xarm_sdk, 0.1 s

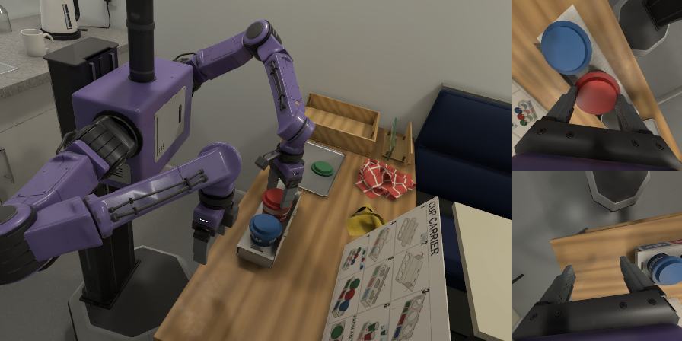R 351 -296 162, 0 0 -100, 13 99 0, 82. L 464 -39 135, 0 0 -100, -61 79 0, 69. Base. Camera 473 -804 739, -9 81 -58, 96 22 15
right.set_servo_cartesian([350.7, -295.8, 162.3, -180.0, 0.0, 172.7])
right.set_gripper_position(741)
left.set_servo_cartesian([464.5, -39.3, 134.8, 179.9, -0.2, -142.1])
left.set_gripper_position(627)
base.move(0.0, 0.0, 0.0)

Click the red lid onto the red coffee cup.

right.set_servo_cartesian([351.0, -295.8, 162.2, -180.0, 0.0, 172.7])
left.set_servo_cartesian([465.9, -38.5, 113.9, 180.0, -0.1, -142.1])
left.set_gripper_position(601)
